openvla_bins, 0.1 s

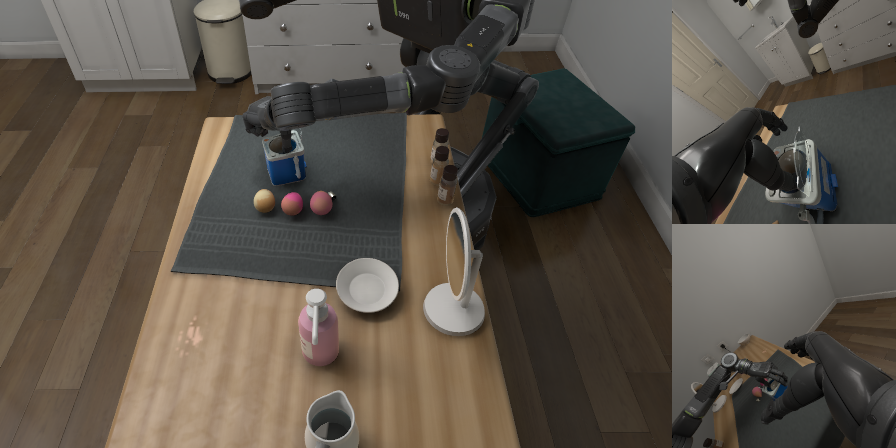R -158 -519 1081, 44 84 -30, -88 35 -31, 96, tips 15 -12 123, 21 106 124, 4 106 125, -13 107 122, -28 104 102. L -130 -183 1091, -4 51 86, 59 71 -39, 72, tips 15 -3 124, 23 -90 126, 6 -91 125, -10 -40 66, -22 -39 60. Camera 751, -2 -68 -73

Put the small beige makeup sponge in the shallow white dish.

128 128 128 128 128 128 255 128 128 128 128 128 128 128 128 128 128 128 128 128 128 128 128 127 126 126 129 127 181 128 128 128 128 131 127 128 129 128 128 128 129 128 128 128
